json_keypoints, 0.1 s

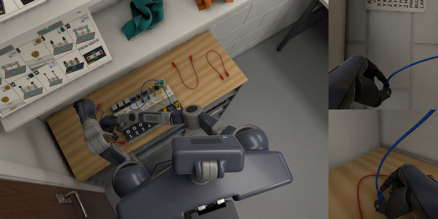R 418 337 36, -34 55 -77, 75 65 14, 11, tips 15 28 124, 15 66 125, 6 43 74, -10 40 66, -22 39 60. L 454 361 377, 54 60 -59, -84 46 -30, 2, tips 16 -35 124, 16 -58 125, 6 -45 63, -10 -43 56, -22 -42 51. Base. Camera -8 133 1444, 31 -10 -95, -30 -96 1
{"right": {"points": [458.5, 271.5, 127.5, 406.4, 327.3, 33.5, 429.9, 347.5, 37.7], "thumb": [15.3, 28.3, 124.0], "index": [15.3, 65.6, 125.5], "middle": [6.2, 43.5, 74.3], "ring": [-9.6, 40.3, 66.1], "little": [-21.6, 39.2, 59.7]}, "left": {"points": [389.2, 289.1, 448.2, 444.6, 366.0, 373.9, 463.0, 355.9, 380.4], "thumb": [15.9, -34.6, 123.6], "index": [16.4, -57.7, 125.4], "middle": [6.3, -45.5, 62.9], "ring": [-10.1, -43.3, 55.6], "little": [-22.0, -42.0, 50.6]}, "base": [0.0, 0.0, 0.000]}

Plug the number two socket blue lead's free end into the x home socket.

{"right": {"points": [458.6, 271.7, 126.9, 406.5, 327.4, 32.9, 429.8, 347.6, 37.1], "thumb": [15.4, 28.1, 124.0], "index": [15.5, 64.9, 125.4], "middle": [6.1, 43.6, 74.5], "ring": [-9.6, 40.3, 65.8], "little": [-21.4, 39.3, 59.7]}, "left": {"points": [389.3, 289.2, 448.2, 445.4, 365.7, 374.0, 462.4, 356.4, 380.0], "thumb": [17.7, -50.3, 118.3], "index": [18.5, -40.7, 118.6], "middle": [6.2, -44.7, 63.6], "ring": [-10.2, -43.5, 55.5], "little": [-21.6, -42.0, 50.6]}}
